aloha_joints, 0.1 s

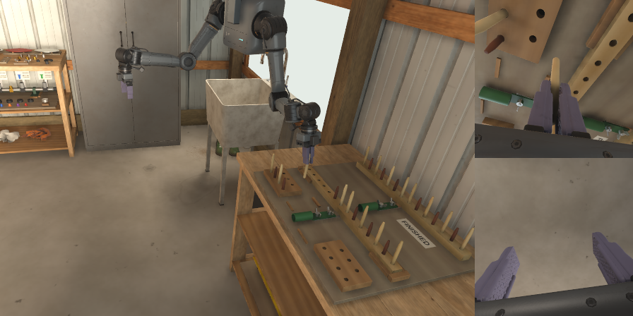R joints 33 -2 14 70 -38 -105 26, 595 -266 171, 0 0 -100, 0 100 0, 94. L joints -6 12 64 101 43 -97 -18, 138 710 159, 2 25 -97, -100 6 -1, 11. Torso joints 606. Base. Camera 1108 1557 870, -50 -70 -50, -84 54 9
[-0.098, 0.205, 1.112, 1.755, 0.750, -1.692, -0.318, 0.12, 0.575, -0.034, 0.244, 1.224, -0.661, -1.833, 0.457, 1.00, 0.606, 0.000, 0.000, 0.000]

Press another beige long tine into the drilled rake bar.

[-0.012, 0.283, 1.260, 1.601, 0.682, -1.628, -0.423, 0.00, 0.575, -0.034, 0.243, 1.224, -0.661, -1.833, 0.457, 1.00, 0.607, 0.000, 0.000, 0.000]
